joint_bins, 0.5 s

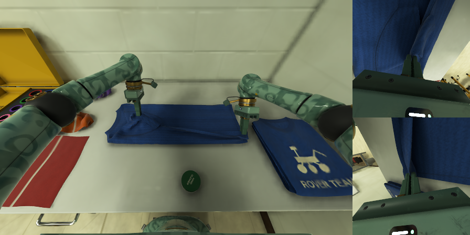R joints 86 37 -89 62 156 -144 -7, 485 -312 848, -60 0 -80, 80 1 -60, 3. L joints 88 19 -76 54 139 -138 -1, 567 182 887, -35 1 -94, -94 -2 35, 3. Torso joints 269. Base. Head 0 49. Camera 173 0 1301, 66 0 -75, 0 -100 0

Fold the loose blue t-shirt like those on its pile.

125 114 120 103 138 118 124 1 121 92 141 49 82 150 67 3 128 128 128 128 128 128
